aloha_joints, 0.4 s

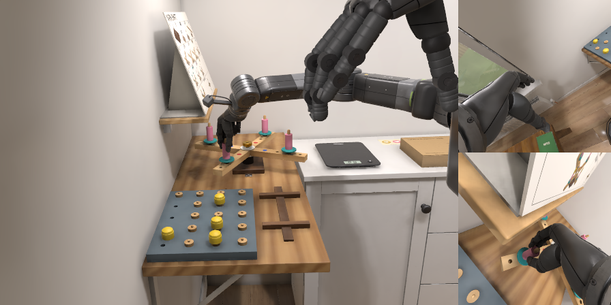R joints 96 53 -91 77 -128 88 -90, 600 -458 129, 7 0 -100, 42 -91 3, 17, tips 15 29 124, 24 61 125, 7 61 125, -10 43 56, -22 42 51. L joints 11 127 32 102 120 -80 30, 366 329 442, 0 0 -100, -100 0 0, 96, tips 15 12 123, 21 -106 124, 4 -106 125, -13 -107 122, -28 -104 102. Torso joints 263. Base. Camera 472 685 526, 10 -93 -34, -100 -8 -5
[0.184, 2.223, 0.563, 1.787, 2.102, -1.401, 0.517, 1.00, 0.015, 0.012, 0.123, 0.021, -0.106, 0.124, 0.004, -0.106, 0.125, -0.013, -0.107, 0.122, -0.028, -0.104, 0.102, 1.684, 0.921, -1.588, 1.335, -2.228, 1.527, -1.564, 0.18, 0.015, 0.029, 0.124, 0.024, 0.061, 0.125, 0.007, 0.061, 0.125, -0.010, 0.043, 0.056, -0.022, 0.042, 0.051, 0.263, 0.000, 0.000, 0.000]

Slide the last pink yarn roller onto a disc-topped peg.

[0.184, 2.223, 0.562, 1.787, 2.102, -1.401, 0.517, 1.00, 0.015, 0.012, 0.123, 0.021, -0.106, 0.124, 0.004, -0.106, 0.125, -0.013, -0.107, 0.122, -0.028, -0.104, 0.102, 1.688, 0.922, -1.586, 1.337, -2.226, 1.531, -1.564, 0.24, 0.014, 0.026, 0.124, 0.024, 0.063, 0.125, 0.007, 0.064, 0.126, -0.010, 0.042, 0.056, -0.022, 0.042, 0.051, 0.263, 0.000, 0.000, 0.000]
